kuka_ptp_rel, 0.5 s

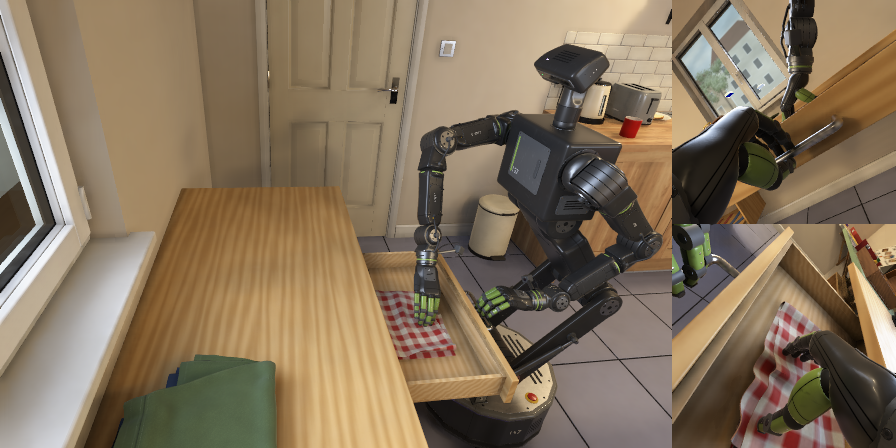R joints 90 -17 -145 72 -3 0 109, 416 172 717, 10 1 -100, 10 99 2, 93, tips 16 -7 123, 21 97 126, 4 104 125, -13 105 122, -28 103 103. L joints -53 -6 5 111 164 -31 -166, 249 202 727, 77 -2 -64, -64 1 -77, 6, tips 16 -38 123, 23 -58 124, 5 -59 124, -13 -59 121, -28 -58 109. Torso joints 392. Base. Camera 883 1080 1574, -17 -85 -51, -99 16 5

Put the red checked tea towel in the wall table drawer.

R: GRIP(91.0)
R: SET_thumb({thumb_x -1.2, thumb_y -0.2, thumb_z -0.2})
R: SET_index({index_x -0.1, index_y -2.5, index_z 0.9})
L: GRIP(0.0)
